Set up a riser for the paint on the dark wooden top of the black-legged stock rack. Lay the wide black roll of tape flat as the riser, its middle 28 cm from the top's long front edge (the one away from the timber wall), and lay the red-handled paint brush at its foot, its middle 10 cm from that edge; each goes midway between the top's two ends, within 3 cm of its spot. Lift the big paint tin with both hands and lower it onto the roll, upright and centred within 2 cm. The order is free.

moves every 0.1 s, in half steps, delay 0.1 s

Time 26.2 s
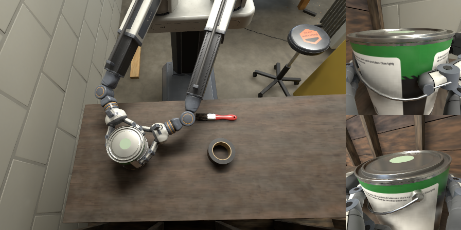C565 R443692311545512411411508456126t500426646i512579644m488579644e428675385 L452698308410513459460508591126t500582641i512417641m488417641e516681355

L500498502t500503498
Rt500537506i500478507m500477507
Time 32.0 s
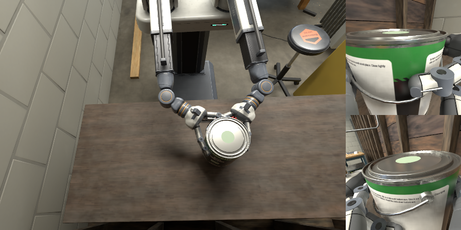C565 R539673309581513443442509419126t500435648i512589639m488590638e487658369 L544679310434513426426504567126t500567648i512412639m488414641e580662379

R543522507 L480520502493508495500
R535518508 L472516503
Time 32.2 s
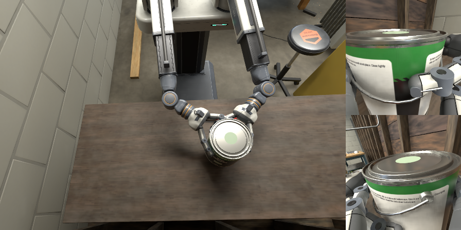C565 R541677308581513443442509419126t500435648i512589639m488590638e489661368 L546683310434513426426504567126t500567648i512412639m488414641e583666379

R531508508 L468508504
R531502508 L468500504
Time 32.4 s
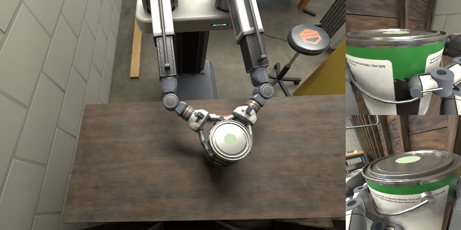C565 R541680309581513443442509419126t500435648i512589639m488590638e490664368 L546686310434512426426505567126t500567648i512412639m488414641e583669379

L468500502
hold
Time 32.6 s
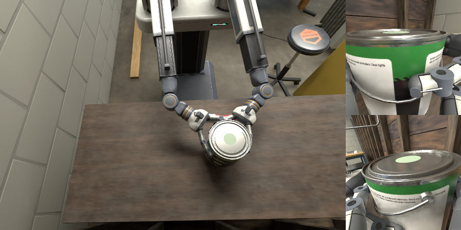C565 R541680309581512443442508419126t500435648i512589638m488590638e490665368 L546686310434512426426506567126t500567648i512412639m488414641e583669379

hold
R524498501498494500500t500511502i500481509m500481509 L478498499498504496500t500488503i500518509m500517508
R516498496500498500500t500501500i500500501m500500501 L487498496498500496500t500500501i500500501m500500501
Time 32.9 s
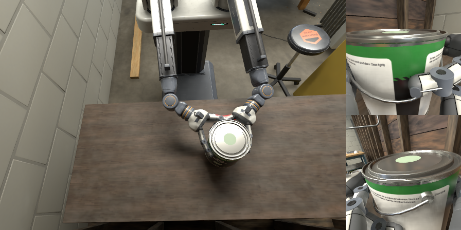C565 R541680309581512443442508419126t500435648i512589638m488590638e490666368 L546686310434512426426506567126t500567648i512412639m488414641e583670379

R507498491500500500500t500499499i500501499m500502499 L497498492498498498500t500501499i500499499m500499499
R499498488500504500500t500498499i500502498m500502498 L509496491498496498500t500502498i500499498m500498498
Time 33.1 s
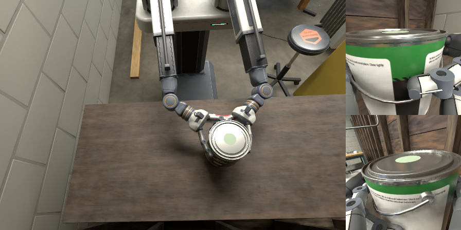C565 R542680309581512443442508419126t500434648i512592637m488592637e490666368 L546686310435512425425507566126t500568648i512409638m488412640e583670379

R490498487500504500500t500497499i500502498m500502498 L513496492500496498500t500503498i500498497m500497497
R487496490500504500500t500488494i500505495m500505495 L516496496500496498500t500510494i500494495m500494495
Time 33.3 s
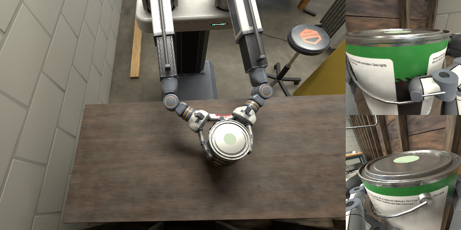C565 R541680308580512442441508420126t500429646i512591637m488592637e490666368 L547686309436512424424507565126t500573645i512411638m488412639e582670379

R482496498t500481489i500503497m500503497 L517496506t500517489m500495495
R477496511t500479487i500499499m500499500 L520496518t500519487i500500499m500498497
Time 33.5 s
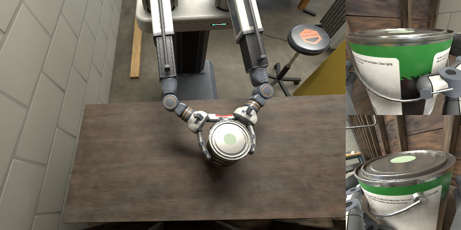C565 R540681306580512441440508421126t500423643i512594635m488595634e490666367 L549686309437513423423508564126t500579642i512407635m488409637e583669379

R469496524t500487492i500498501m500497501 L524496529t500512492m500500499
R462492531500500502500t500496498i500498502m500496502 L531494538t500504498
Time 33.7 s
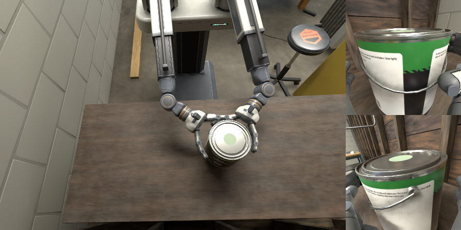C565 R537681308579512440439508421126t500409635i512593634m488594634e488666368 L551686311437513423423508564126t500591634i512407634m488408635e585669380

R454488534505500507500t500501501i500498501 L536490546505500495500i500501501
R448484535510500513500 L542484547513500490500t500499502m500501501
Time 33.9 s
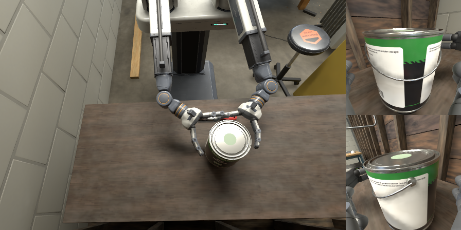C565 R533680311579513440439508421126t500407634i512592635m488592635e485665371 L554686315438513423423508564126t500593633i512408635m488408635e587669384

R448480535514500518500 L544478545518500484500t500499501
R449476530517500524500 L543476541522500481500i500501500
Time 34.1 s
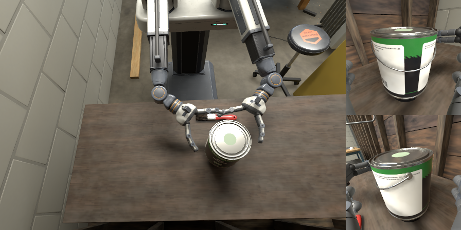C565 R527679315578520441439508421126t500408634i512591636m488591635e480661375 L559684320438520424423508564126t500593634i512408635m488409635e590665388

R449472526517500524500 L541472537524500481500
R453468524517500524500 L541468535524500481500
